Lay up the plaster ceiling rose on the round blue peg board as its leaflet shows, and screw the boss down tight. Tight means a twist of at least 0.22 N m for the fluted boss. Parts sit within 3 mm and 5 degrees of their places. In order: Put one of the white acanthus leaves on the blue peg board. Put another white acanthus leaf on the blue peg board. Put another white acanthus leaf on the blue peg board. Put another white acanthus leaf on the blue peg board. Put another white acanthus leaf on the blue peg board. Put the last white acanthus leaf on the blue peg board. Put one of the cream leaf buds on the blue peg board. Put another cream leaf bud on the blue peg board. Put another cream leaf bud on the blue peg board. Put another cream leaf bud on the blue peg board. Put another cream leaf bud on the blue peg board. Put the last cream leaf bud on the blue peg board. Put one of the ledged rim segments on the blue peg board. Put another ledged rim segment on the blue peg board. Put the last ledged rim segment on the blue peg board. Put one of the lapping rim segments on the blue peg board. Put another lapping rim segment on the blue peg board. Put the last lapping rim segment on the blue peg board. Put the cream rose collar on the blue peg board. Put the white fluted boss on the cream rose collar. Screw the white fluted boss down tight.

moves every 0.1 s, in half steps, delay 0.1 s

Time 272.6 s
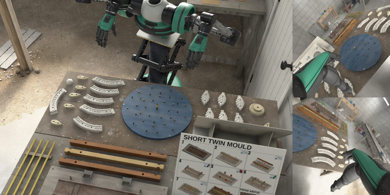C548 R450770603500600499451499413096t515488623i521606624m504606625r487607622l472604602e406750684 L562770562500600499548501588096t515512623i521394624m504394625r487393622l472396602e624778621

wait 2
Li501500500r500511501l500502501
Li502500500m501500500r500542494l502524507
Li502500500m502500500r502563467l506554496
Lr503550448l507561468
Ll504536454
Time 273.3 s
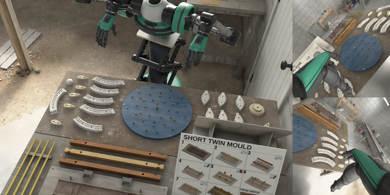C548 R450770603500600499451499413096t515488623i521606624m504606625r487607622l472604602e406750684 L562770562500600499548501588096t515512623i523395624m505394625r488438613l474424609e624778621

Ll502510464
Ll500500487
Lr500499495l500500495
hold
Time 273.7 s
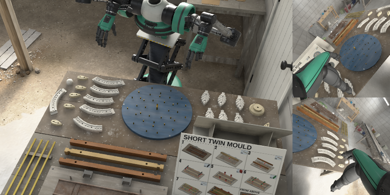C548 R450770603500600499451499413096t515488623i521606624m504606625r487607622l472604602e406750684 L562770562500600499548501588096t515512623i523394624m506394625r490460571l479461562e624778621

Ri501500500r500489501l500498501 Lr500500498
Ri502500500m501500500r500458494l502476507 Lr500500499
Ri502500500m502500500r502437467l506446496
Rm502500500r503450448l507439468
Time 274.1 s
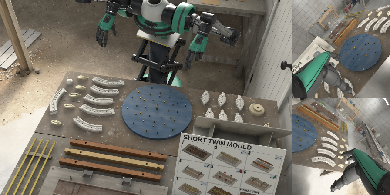C548 R450770603500600499451499413096t515488623i522605624m504606625r487589622l472597606e406750684 L562770562500600499548501588096t515512623i523394624m506394625r490460567l478461560e624778621

Rl505462455
Rl501489465
Rl500500486
Rr500501495l501500495 Li500502501
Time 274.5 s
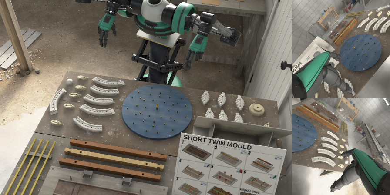C548 R450770603500600499451499413096t515488623i523606624m506606625r490539571l479538566e406750684 L562770562500600499548501588096t515512623i523394624m506394625r490460566l478461560e624778621

Rl501501497 L511506498500492500500t500494501i500509501m500506500
Rr500500498l501501499 L529514494500478500500t500489501i500514501m500512500
Rr500500499l500501499 L550528484500460500500t500488501i501512500m500512500
L569536478500446500500t500487500i501510500m500512500e490560497
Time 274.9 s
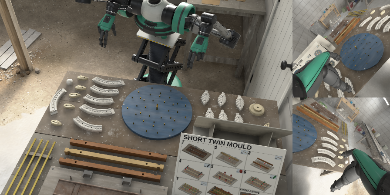C548 R450770603500600499451499413096t515488623i523606624m506606625r490540567l479539561e406750684 L566772561500600499539501592084t515504624i523407626m506403625r490460566l478461560e622785619

L581544476501436498500t500488500i500504500m500512500e499550512
L588544477501432498500t500494500i500504500m500505500e507534522
L589544478501430498500t500495500i500504500m500505500e511520525
L591546476500430497500i500504500e511518525
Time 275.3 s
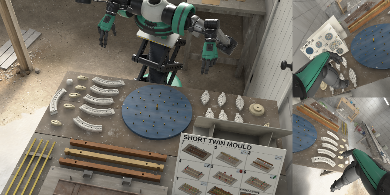C548 R450770603500600499451499413096t515488623i523606624m506606625r490540566l479539560e406750684 L582780556499600500496500600063t515492624i524414626m506414625r490460566l478461560e623794622

L589548475500432497500t500495500i500501500l501500499e506518519
R500498500 L590546473500432497500t500499500i500501500l501500500
L589548475501430498500t500494500i500503500m500503500r500500499l500500499
L589550475501430498500t500501500i500501500m500501500r499500500l500500501
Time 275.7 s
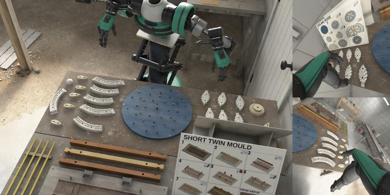C548 R450770603500600499451499413096t515488623i523606624m506606625r490540566l479539560e406750684 L598789551499600500456500590057t515488624i524416626m506416625r490460566l479461559e624797625

L589550475500430497500r499500500l500499500
L590554473500430497500r500500501l500500501
L589558475500430497500
L589564475500432497500
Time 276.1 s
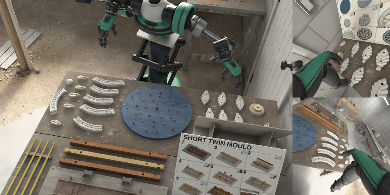C548 R450770603500600499451499413096t515488623i523606624m506606625r490540566l479539560e406750684 L618801545499600500416499554056t515489624i524417626m506418625r490460566l478461560e624798626

L578570480500440497500e502486494
L563572484500452497500l501500499
L540562489500468497500
L519544494
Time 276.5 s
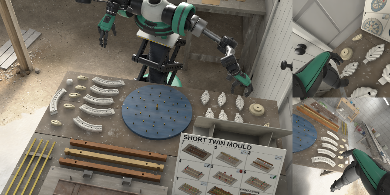C548 R450771603500600499451499413096t515488623i523606624m506606625r490540566l479539560e406751684 L632815541499600500402499519056t515489624i524417626m506418625r490460567l479461560e624796624

L506524499498496499500
L500512500
L500502500
hold
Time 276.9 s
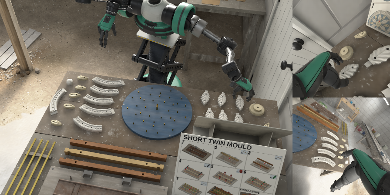C548 R450770603500600499451499413096t515488623i523606624m506606625r490540566l479539560e406750684 L633820541500600499401500515056t515489624i524417626m506418625r490460567l479461559e623798625

hold
L500502500
L501510498
L501520498
L501528498
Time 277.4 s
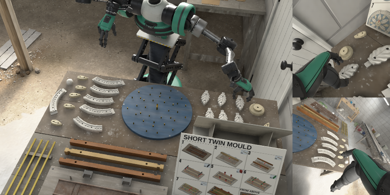C548 R450770603500600499451499413096t515488623i523606624m506606625r490540566l479539560e406750684 L634820540500600499401500515056t515489624i524417626m506418625r490460567l479461559e623798625

L500532497t500497500i500503500m500503500
L500530500t500495500i500505500m500505500
L500522500t500495500m500505500
Lt500495500i500505500m500505500
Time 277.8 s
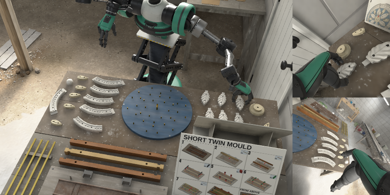C548 R450770603500600499451500413096t515488623i523606624m506606625r490540566l479539560e406751684 L634826540500600500401500515051t515487624i524420626m506420625r490460567l479461559e623801626

L500504500t500496500i500506500m500505500
Lt500496500m501502500
Li500501499r500500499
Lt501489499i499504499m500504499r500500497l500499498
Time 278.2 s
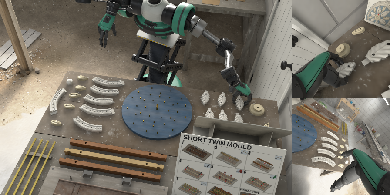C548 R450770603500600499451499413096t515488623i523606624m506606625r490540566l479539560e406750684 L634828540500600499401500515044t515484625i524425626m506424626r490460567l479461559e623801626

L499488502t501483497i499507499m499507498l500500497
L497468500t501483497i499508499m499508498r500500497
L480448501500512500500t501482496i499510498m500510497r500500497l501500498
L450438501500532500500i499511498r500500497l501499498
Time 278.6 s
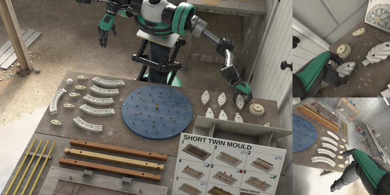C548 R450770603500600499451500413096t515488623i523606624m506606625r490540566l479539560e406751684 L633824540500600499401500516042t516482624i524424625m506424625r490460563l479461557e623801626

L419446504500550500500r500500497l501499498
L399468504500562500500i499510499r500500497l500500498e504508512
L390488503500568500500
L386496502502572501500r500499497l500500498
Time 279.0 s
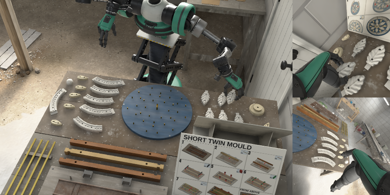C548 R450770603500600499451499413096t515488623i523606624m506606625r490540566l479539560e407750684 L614815541501600499416501554042t516482624i524425626m506425625r490460559l479460554e624801627

L384500504500572503500
L384500504500572503500
L384500504500572503500r499499499l500499499
L386498502499572502500e501494496
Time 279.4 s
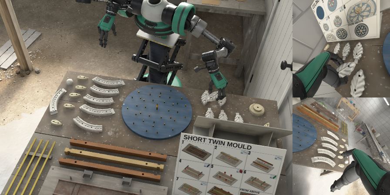C548 R450770603500600499451500413096t515488623i523606624m506606625r490540566l479539560e407750684 L591815542501600500452500588042t515482624i524425626m506425625r490459557l479460552e623803628

L386498502499572502500e501486491
L386500505500572503500r500499499l500499499e500480486
L386498505500572503500e499472480
L386498502500572503500
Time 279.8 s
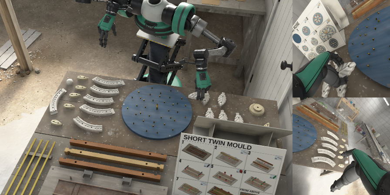C548 R450770603500600499451499413096t515488623i523606624m506606625r490540566l479539560e407750684 L571815543501600500494500600042t515482624i524425626m506425625r490458556l478459551e623800626

L388498502499570504500
L398498501499564504500e488462469
L403500502499560504500e466514461
L397498500499564504500
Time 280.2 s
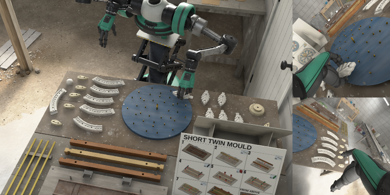C548 R450770603500600499451499413096t515488623i523606624m506606625r490540566l479539560e407750684 L547815544501600500544500590042t515482624i524425626m506425625r490458556l478458551e620792618

L387500500500570503500
L384498501499572502500
L386498502499570502500
L394498503499564502500
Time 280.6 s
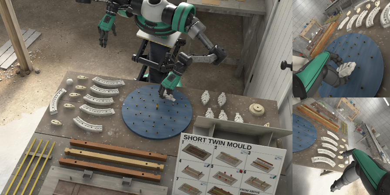C548 R450771603500600499451500413096t515488623i523606624m506606625r490540566l479539560e407750684 L528816544500600500578499563042t515482624i524425626m506425625r490458556l478458551e607801609

L412500503499554502500
L442506503499536502500
L469510502499520502500
L489508502499508502500
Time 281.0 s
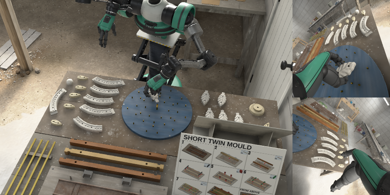C548 R450771603500600499451499413096t515488623i523606624m506606625r490540566l479539560e407750684 L512816545500600500594500534042t515482624i524425626m506425625r490458556l478458551e591805601

L497504500
hold
hold
hold
L502510501499500502500
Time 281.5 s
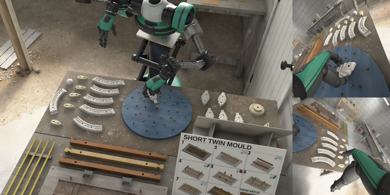C548 R450770603500600499451500413096t515488623i523606624m506606625r490540566l479539560e406750684 L511817545500600500595500532042t515482624i524425626m506425625r490458556l478458551e590806600

L500520503498498503500
L500524500
L500520497
L500518497
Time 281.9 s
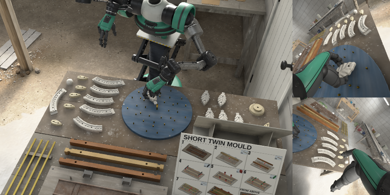C548 R450770603500600499451500413096t515488623i523606624m506606625r490540566l479539560e406750684 L511821545498600499594502533042t515482624i524425626m506425625r490458556l478458551e592807602

L499518502
hold
hold
hold
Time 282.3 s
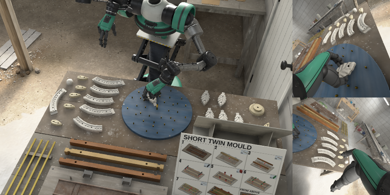C548 R450770603500600499451500413096t515488623i523606624m506606625r490540566l479539560e406750684 L511824545498600499594502533042t515482624i524425626m506425625r490458556l478458551e592808603

hold
L500500500t500491499i500505499m500504499
L500502500t501500500i500501500m500501500
Lt500501500i500499500m500499500
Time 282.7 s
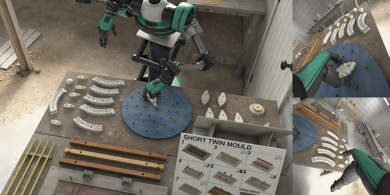C548 R450770603500600499451500413096t515488623i523606624m506606625r490540566l479539560e406750684 L511824545498600499594502533043t515483624i524425626m506425625r490458556l478458551e592808603

L500498500t500501500i500498500m500498500
L500494500t500502500i500498500m500498500
L500488500t500502500i500497500m500497500
L503476500t500503500i500497500m500497500
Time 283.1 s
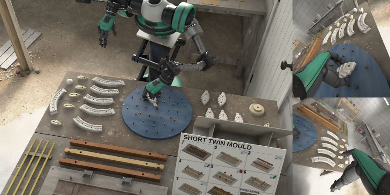C548 R450770603500600499451500413096t515488623i523606624m506606625r490540566l479539560e406750684 L511824545498600499594502533047t515485624i524423626m506423625r490458556l478458551e592808602

L508466499500494500500t500502500i500497500r500502502l500501501
L534466490501472498500t500503500i500496500m500497500r500502506l501502505
L561472480501450498500l500501504
L582482475500436500500m500498500l500501502
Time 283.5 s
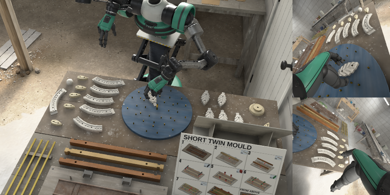C548 R450771603500600499451500413096t515488623i523606624m506606625r490540566l479539560e406750684 L515818543499600499590501544054t515488624i524418626m506419625r490460560l478460554e593806602

L586492473500430500500r500500502l501502503
L587498474500430500500r500500502
L586500473501430498500r500500502
L586500473501430498500r500500502l500500501
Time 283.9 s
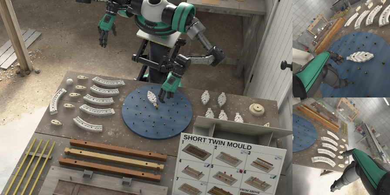C548 R450770603500600499451500413096t515488623i523606624m506606625r490540566l479539560e406750684 L532816537499600499559502581056t515489624i524417626m506418625r490460563l479462557e605803607

L586500473501428498500r500500502l500499501
L586500473501428498500r500500502
L587498471501430498500l500499501
L589500472501430498500l500500501
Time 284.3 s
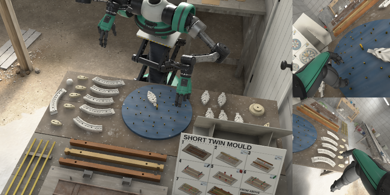C548 R450770603500600499451500413096t515488623i523606624m506606625r490540566l479539560e406750684 L552816531499600499507501600056t515489624i524417626m506418625r490460566l479461559e611799611

L589500472501428498500
L587500471501428498500
L586500473501430498500e488496486
L586502473501430498500e483496483
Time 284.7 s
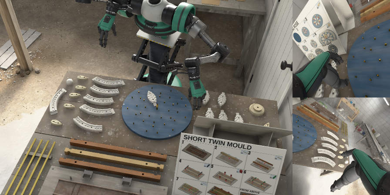C548 R450770603500600499451499413096t515488623i523606624m506606625r490540566l479539560e406750684 L567816526499600499465500594056t515489624i524417626m506418625r490460566l479461559e611798610

L586500473501428498500
L586500473501428498500
L586500473501428498500
L587500471500430497500
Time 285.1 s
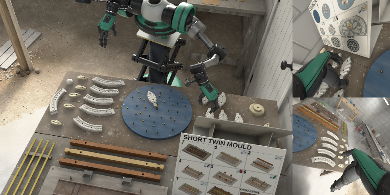C548 R450770603500600499451499413096t515488623i523606624m506606625r490540566l479539560e407750684 L585816520499600500424500565056t515489624i524417626m506418625r490460566l479461559e607798607

L584500471500430497500
L577504474500434500500
L567508479500444500500
L545516485501462498500
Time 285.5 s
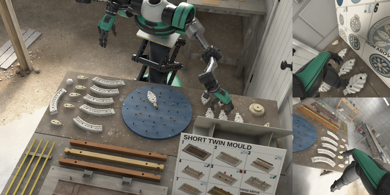C548 R450770603500600499451499413096t515488623i523606624m506606625r490540566l479539560e407750684 L601817514499600499403499523056t515489624i524417626m506418625r490460566l479461559e598796600

L522520493500480497500
L507516497
hold
L500500500500500500500
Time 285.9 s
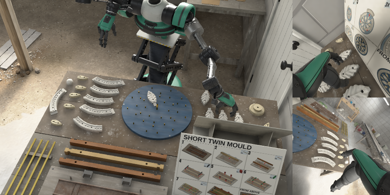C548 R450770603500600499451499413096t515488623i523606624m506606625r490540566l479539560e406750684 L606820513500600499401500510056t515489624i524417626m506418625r490460566l479461559e593794598

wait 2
L500500500
L500502500
L498510499
L495520497
L497528498
